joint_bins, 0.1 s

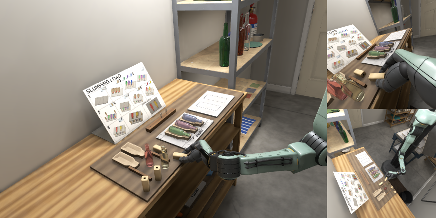R joints -42 -1 100 -62 -83 144, 568 132 30, 81 9 -57, 11 -99 0, 7, tips 19 37 148, 21 74 150, 8 53 77, -14 50 69. Torso joints 672. Base. Camera 219 786 697, 47 -73 -50, -86 -49 -10

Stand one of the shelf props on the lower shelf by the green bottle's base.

128 128 133 128 125 123 0 128 128 128 128 128 128 128 130 127 128 129 127 128 128 128 128
